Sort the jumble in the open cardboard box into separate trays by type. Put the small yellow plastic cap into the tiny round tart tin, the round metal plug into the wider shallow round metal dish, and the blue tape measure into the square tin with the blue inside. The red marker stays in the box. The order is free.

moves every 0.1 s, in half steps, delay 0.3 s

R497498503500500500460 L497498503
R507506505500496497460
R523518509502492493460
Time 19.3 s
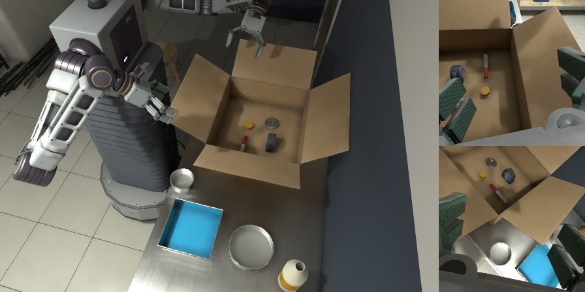C554 R458679422570570515533487407112e353709381 L521692507467559426406470518112e482706617

R540534513504486489465
R555548519507480486500
R565556524508476485500
R568560529510474484500
R570558533510476487500
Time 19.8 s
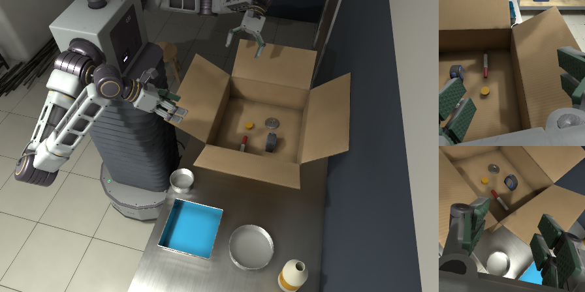C554 R463684424572566521538487408067e352712383 L520692507467559426406470518112e482706617

R566554536509478489500
R560548534506482492500
R553540532506486495500
R546534530505488496500
R539532527502490499500
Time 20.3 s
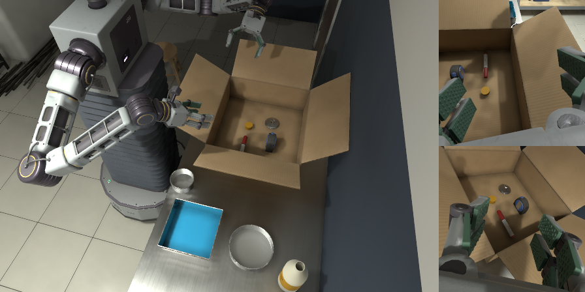C554 R484701432571554544558490419068e354714383 L520692507467559426406470518112e482706617

R534530529501490502500e550518500
R534526529501492502500e558550516
R538532533503490503500e565554521
R545540541501490504500e573546522
R551548548498490507500e583546527
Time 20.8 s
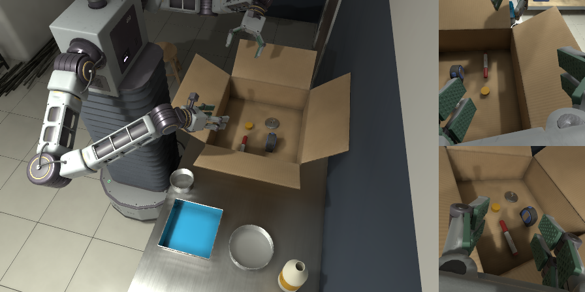C554 R496711440566552554566492426068e364710380 L520692507467559426406470518112e482706617

R555554553495490509500
R555558556493490511500
R550560557492490512500
R546562555492492512500
R541558549491494511500
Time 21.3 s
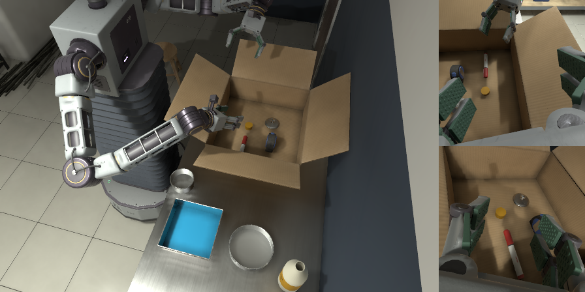C554 R510724451557557559574496433068e384723387 L521692507467559426406470518112e482706617

R535554541491494511500
R528544534492496509500
R521534524492496506500
R513524518494498505500 L497496500
R506512510497500503500
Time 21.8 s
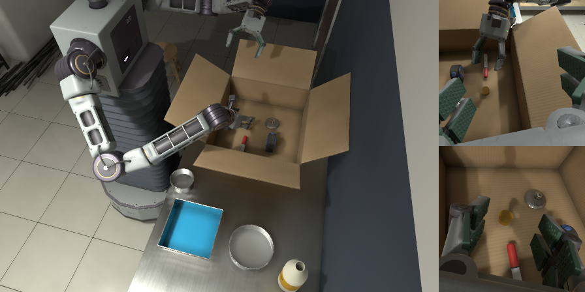C554 R522741465545567558579500439068e403729397 L521692507467559426406470518112e482706617

R501506504
R498498501
hold
hold
hold
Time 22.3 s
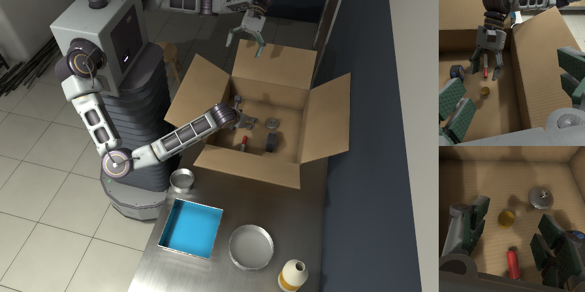C554 R525746468542571556580500440068e409730401 L521692507467559426406470518112e482706617

hold
R497494500
R496494501
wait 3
Re507490496
Re507474484
R499494498e508464475
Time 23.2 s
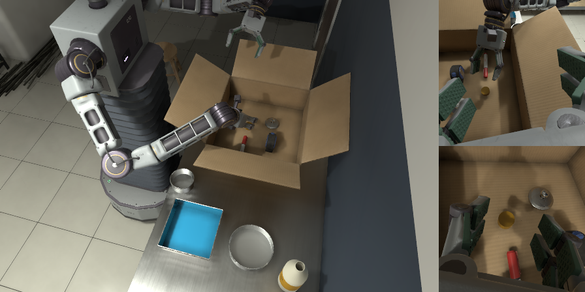C554 R525746468543571556580500440068e409730400 L521692507467559426406470518112e482706617

Re508462475
Re508462478
Re509460479
Re510460481
Re510462484
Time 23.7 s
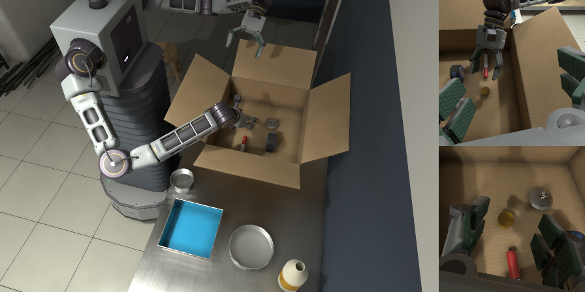C554 R525746468543571556580500440068e410723395 L521692507467559426406470518112e482706617

Re510464487
Re511464488
Re508464488
Re511464491
Re512464493
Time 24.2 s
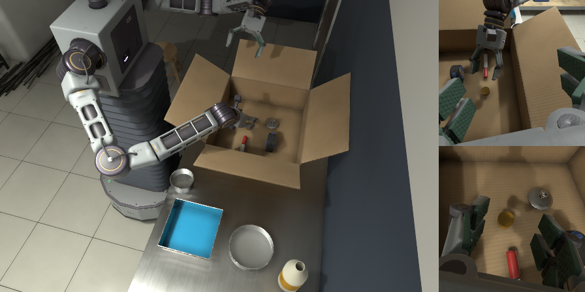C554 R525746468542571556580500440068e411712390 L521692507467559426406470518112e482706617

Re510466494
R500496500e512466495
Re513466497
R497496500e509466495
Re510466497
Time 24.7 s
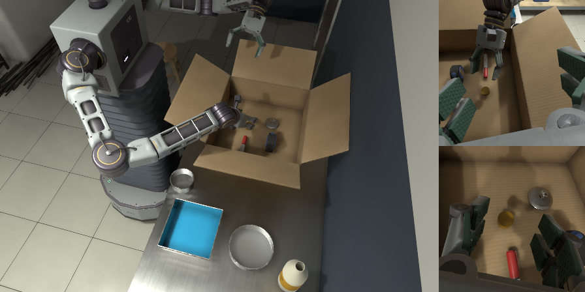C554 R525746468542571556580500440068e412702386 L521692507467559426406470518112e482706617

Re513468500
Re510468499
Re511466501
R498496501e513468503
Re510474502
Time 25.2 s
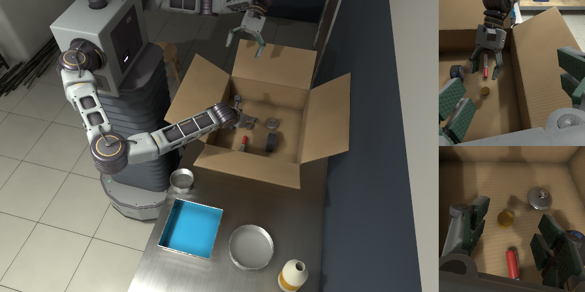C554 R525746468542571557580501440068e414692384 L521692507467559426406470518112e482706617

hold
hold
hold
R503508513499500498500
R512522527499502498500
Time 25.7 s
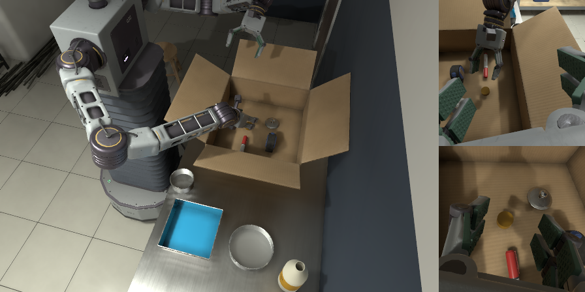C554 R525746468542571557580501440068e416684384 L521692507467559426406470518112e482706617

R516536534
R518542534500502497500
R516546531500504497500
R511544525
R503536516
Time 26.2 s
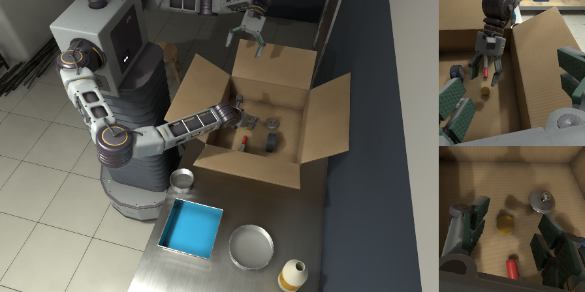C554 R528751472543571556579500439068e420686387 L520692507467559426406470518112e482706617

R501524507
R500510503
hold
hold
R498498501500500500460
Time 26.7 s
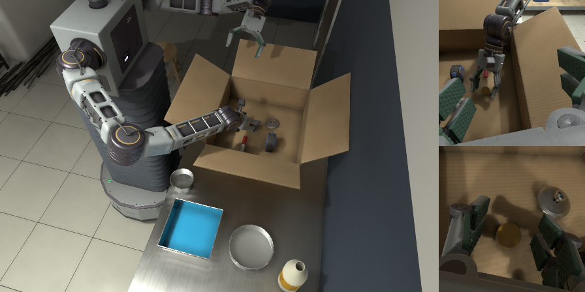C554 R531761478545570555578499438068e425691391 L521692507467559426406470518112e482706617

R498498501500500500460
R497496500500500500460
R497496500500500500460
R497496500500500500490
R497496503500500500490
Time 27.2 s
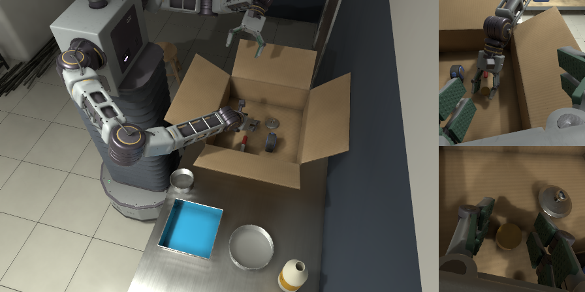C554 R531763478545570555578499438048e426691392 L521692507467559426406470518112e482706617

R498496501500500500490
hold
R497498500
hold
hold
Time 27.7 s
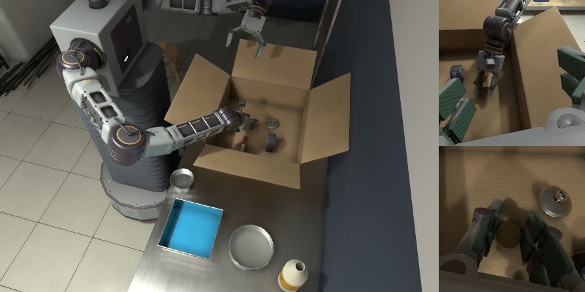C554 R531762478544570555578500438035e426691392 L521692507467559426406470518112e482706617

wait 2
R493484495
R489470491
R483454483
R474440475500502500500
R462428464500506500500e457464468
R453424456498508501500e446458464
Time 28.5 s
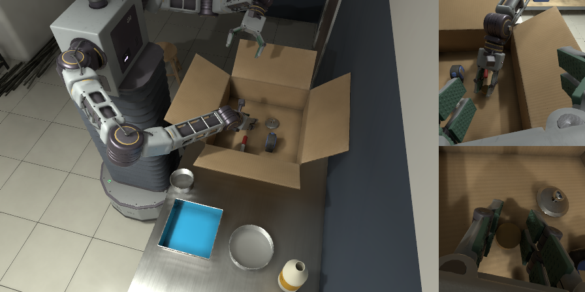C554 R530761477545570555578499438035e424690390 L521692507467559426406470518112e482706617

R446424451498510501500
R443426451500512503500
R441432448500512503500
R440436444498512504500
R437440441498512504500 L498498501
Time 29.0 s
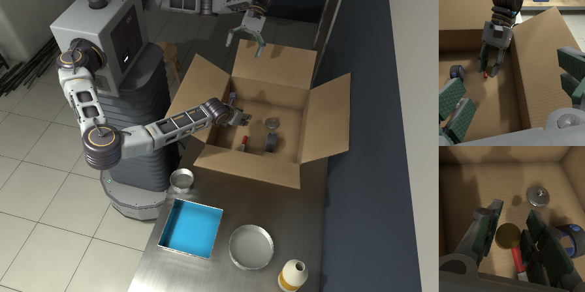C554 R520742467548571552574499433035e410680381 L521692507467559426406470518112e482706617

R435444442498512501500
R432450437498512501500
R430458436500512503500
R429466434500510503500
R426474431500510503500
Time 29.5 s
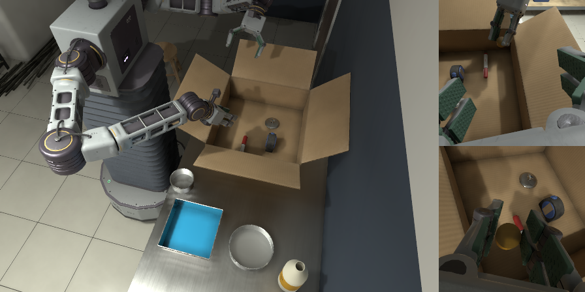C554 R505726453552572546566499425035e386676374 L521692507467559426406470518112e482706617

R425484430501510502500
R425496430500510500500
R426510431500510500500
R426522431500510500500e403516534
R426534434502510499500e408518540
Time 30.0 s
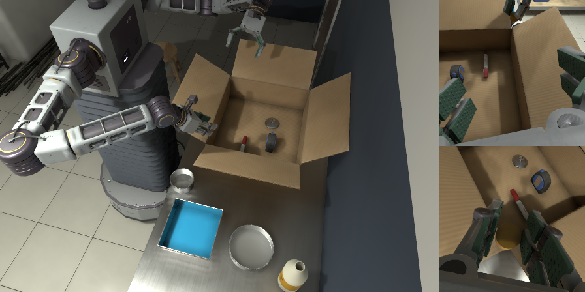C554 R486717434556573539558500418035e357677374 L521692507467559426406470518112e482706617

R430542441502510499500e415516542
R431552443502512499500e421508546
R433558449502514499500e429504546
R440554456500514500500e444504542
R446552464500512500500e457504536
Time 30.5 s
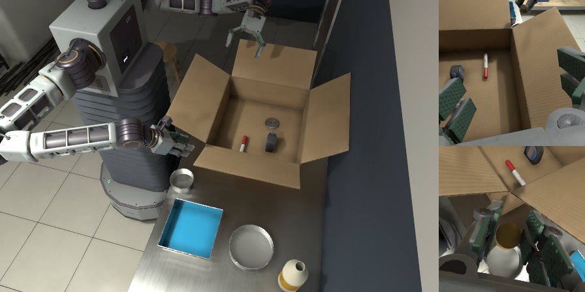C554 R465724414561571534549500413035e329681385 L520692507467559426406470518112e482706617

R456544472499512498500
R465534480499510498500
R474524488500508500500
R482514491500506500500
R490506498
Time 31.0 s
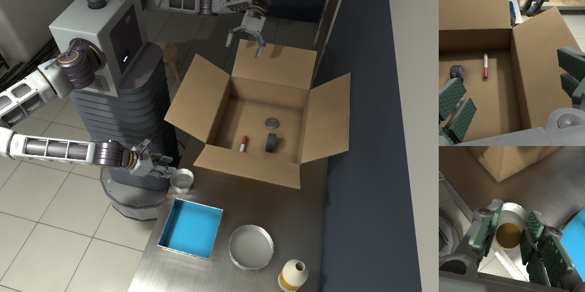C554 R451738403566570528539500408035e313682397 L520692507467559426406470518112e482706617

hold
hold
R498496501
R501496502
R518502509500502500500
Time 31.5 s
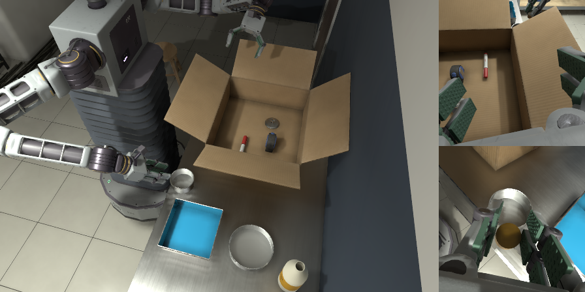C554 R446744400568570524534500406035e309681400 L521692507467559426406470518112e482706617

R535510517
R551520523500504500500
R559530524e566496445
R552540522500504500500e568504451
R540544516499504498500
R524542513
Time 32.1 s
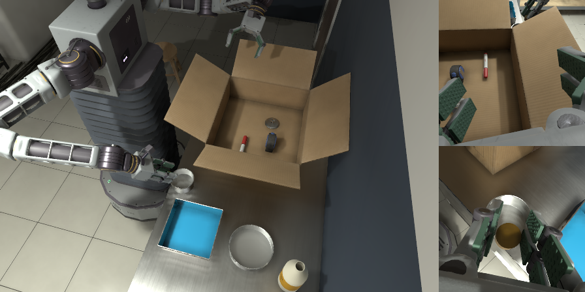C554 R453747402568570523532500405035e317680393 L520692507467559426406470518112e482706617

R515534508
R507524505500502500500
R503518503
R503512503
R503506503
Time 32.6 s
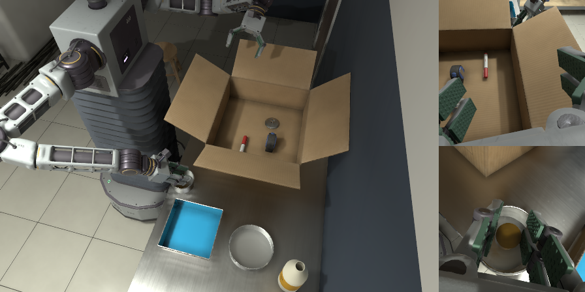C554 R464758406569569522530500405035e331680384 L521692507467559426406470518112e482706617

R500502503
hold
hold
R497500503500500500510
R497500503500500500506
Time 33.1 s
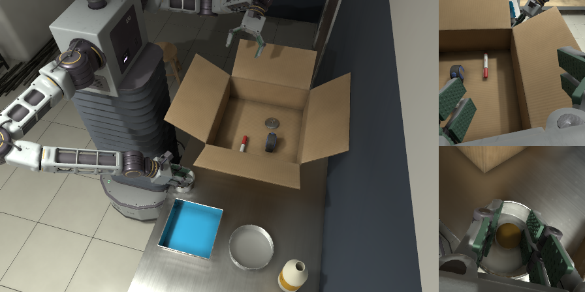C554 R465762406569569521529500404035e334680382 L520692507467559426406470518112e482706617

hold
hold
hold
hold
R493484501
R490464501
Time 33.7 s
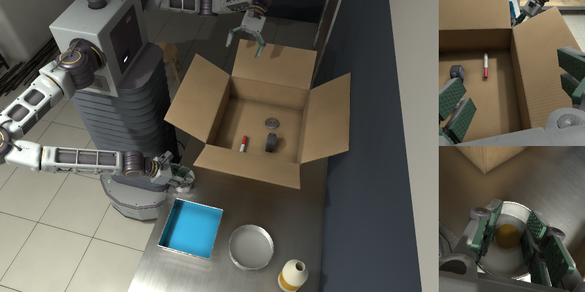C554 R465762406569569521529500404039e334680382 L521692507467559426406470518112e482706617

R490442498
R492428494500502500500e470506517
R504414483502508499500
R519406473500514497500
R532406470500516497500
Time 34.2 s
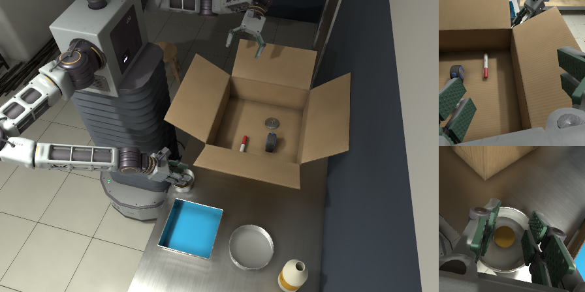C554 R463755406569569521529500404041e329679384 L521692507467559426406470518112e482706617

R541406471500518497540e520506486
R546408474500520497540e537504479
R553410482499520496540e551498473
R559416492500520497540e564494467
R568420500500522497539e577490464
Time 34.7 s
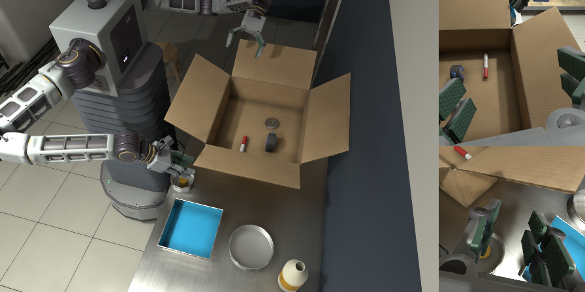C554 R471729398572568511515501401044e328681386 L521692507467559426406470518112e482706617

R575432515499520496500
R581444528499518496500
R583464545499516498500
R583480558500514500500
R577498566500510500500
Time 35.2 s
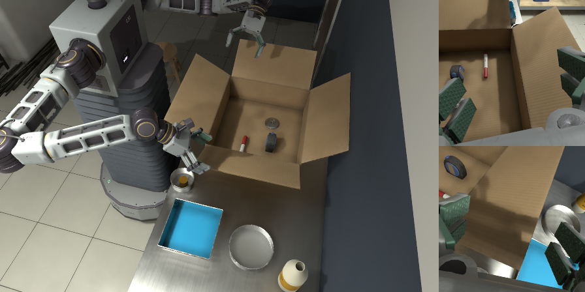C554 R487710397575567499498500400106e345679377 L520692507467559426406470518112e482706617

R572510570499506498500
R567522574499506498500
R562530576500504500500e607488512
R559538576500504500500
R557542575
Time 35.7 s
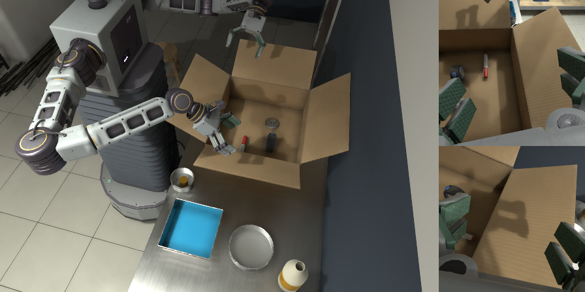C554 R511708413574567490486500401106e376674373 L521692507467559427406470518112e482706617

R555548574500502500500
R552550574500504500500e595508535
R551552573500504500500
R549552568499504498500
R547550562499506498500
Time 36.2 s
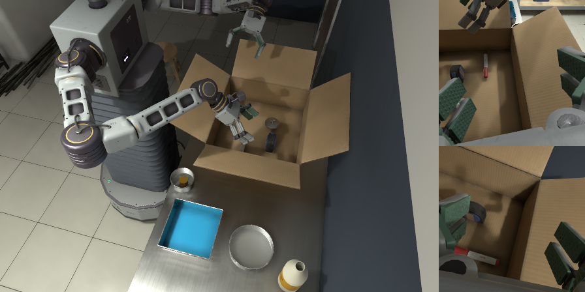C554 R526717431573567487482500402106e403673378 L521692507467559426406470518112e482706617

R542550553499506498500
R533542540500506497500
R526534531500504497500
R517524520500504500500
R510514512500504500500
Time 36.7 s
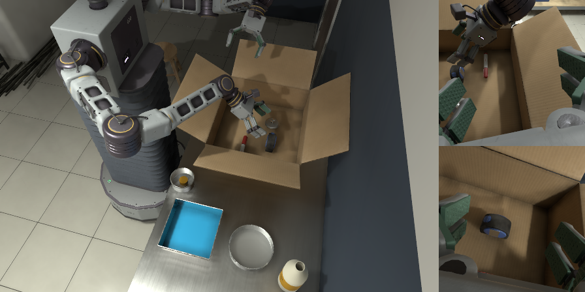C554 R542733450573566482476500403106e426678390 L521692507467559426406470518112e482707617

R505506506
hold
hold
hold
R506516495499498498500e505504506
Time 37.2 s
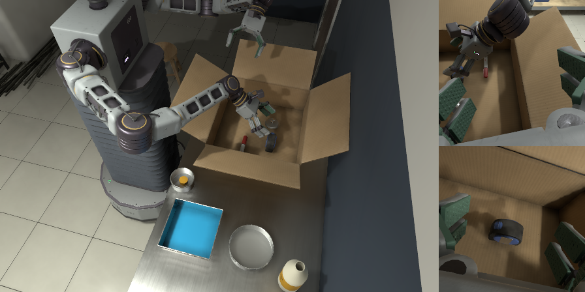C554 R546738454573566480473500404106e433681396 L521692507467559426406470518112e482707617

R516536491e509514511
R521552490499498498500e512522514
R519564489500498500500e514530517
R518562490e510530515
R513558494500498500500e511530517
R506546495e509524514
